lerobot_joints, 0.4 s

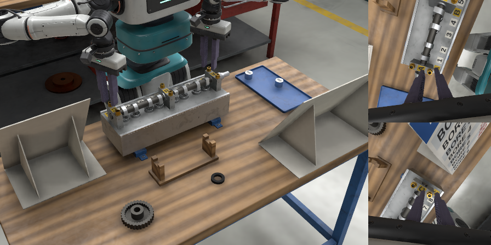R joints 42 92 -30 135 -80 97 116, 288 -357 175, 0 0 -100, -95 -32 0, 26. L joints 90 17 -78 116 94 -101 -151, 329 21 177, 0 0 -100, -94 -35 0, 26. Torso joints 374. Base. Camera 1321 -900 995, -61 49 -62, 63 78 0
{"right_j1.pos": 42.4, "right_j2.pos": 92.4, "right_j3.pos": -30.1, "right_j4.pos": 135.0, "right_j5.pos": -79.9, "right_j6.pos": 97.2, "right_j7.pos": 115.8, "right_grip.pos": 21, "left_j1.pos": 89.6, "left_j2.pos": 17.4, "left_j3.pos": -78.5, "left_j4.pos": 115.6, "left_j5.pos": 94.3, "left_j6.pos": -100.5, "left_j7.pos": -151.1, "left_grip.pos": 20, "t1.pos": 373.8, "forward.pos": 0.0, "left.pos": 0.0, "turn_left.pos": 0.0}

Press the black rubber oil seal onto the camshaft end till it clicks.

{"right_j1.pos": 47.1, "right_j2.pos": 105.4, "right_j3.pos": -30.3, "right_j4.pos": 132.6, "right_j5.pos": -70.1, "right_j6.pos": 95.6, "right_j7.pos": 105.4, "right_grip.pos": 21, "left_j1.pos": 98.8, "left_j2.pos": 17.5, "left_j3.pos": -78.2, "left_j4.pos": 112.4, "left_j5.pos": 103.8, "left_j6.pos": -99.9, "left_j7.pos": -137.5, "left_grip.pos": 20, "t1.pos": 374.1, "forward.pos": -0.1, "left.pos": -0.1, "turn_left.pos": 0.0}
